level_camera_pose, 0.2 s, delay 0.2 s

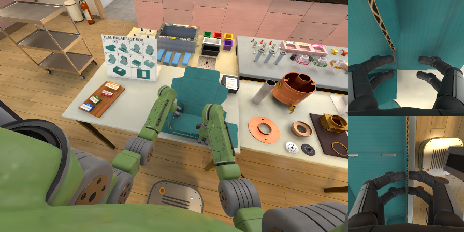R 166 731 306, -1 100 -3, -22 -3 -98, 0, tips 19 -6 128, 18 8 132, -18 7 131, -18 -7 130. L -24 762 502, 5 98 20, -97 0 24, 47, tips 18 31 131, 18 -32 130, -18 -32 130, -18 31 130. Base. Camera 1556, 0 85 53, 100 0 0
R542683327499600497478497402000t500500500i500500500m500500500r500500500 L494690376505598520403500524047t500500500i500500500m500500500r500500500 B500500500

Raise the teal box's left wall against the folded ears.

R542683326499600497479496402000t500515489i500473479m500473475r500526477 L472689371511599503404510525047i500501500
